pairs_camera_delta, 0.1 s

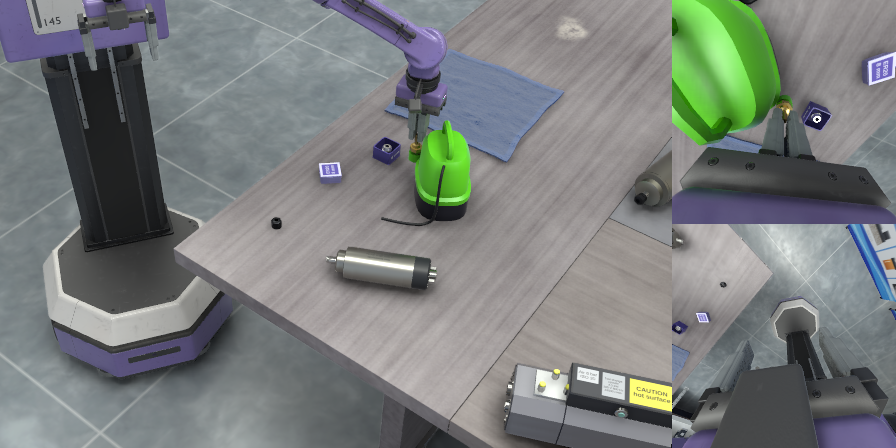R -368 -291 1509, -2 72 70, -95 21 -23, 94. L 172 -192 1835, -1 72 70, -91 -29 29, 9. Camera 2007, 2 -72 -70

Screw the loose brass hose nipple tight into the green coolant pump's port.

R: position x=+0 y=+0 z=+0 | L: position x=+2 y=+1 z=+3 rotation rx=+0.1 ry=-0.2 rz=+0.2 grip=-9
